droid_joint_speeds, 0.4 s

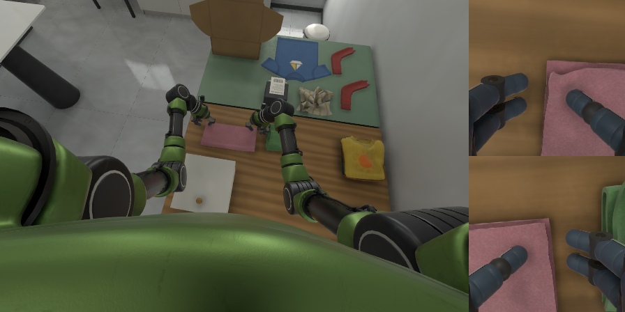R joints -13 14 79 40 -79 99, 563 -35 38, 10 3 -99, -1 -100 -3, 33, tips 0 -25 145, 12 24 146, -12 24 146. L joints 11 14 80 41 -97 78, 563 238 38, 10 -1 -100, -4 -100 0, 33, tips 0 25 146, 12 -24 146, -12 -24 146. Torso joints 672. Base. Camera 89 9 871, 35 5 -93, 15 -99 0

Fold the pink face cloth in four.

[-0.01, -0.05, 0.21, -0.02, -0.12, 0.11, 0.74, 0.000, 0.000, 0.000, 0.000, 0.000, 0.000, 0.000, 0.000, 0.000, 0.01, -0.05, 0.21, 0.02, -0.13, 0.10, 0.74, 0.000, 0.000, 0.000, 0.000, 0.000, 0.000, 0.000, 0.000, 0.000, 0.000, 0.000, 0.000, 0.000]
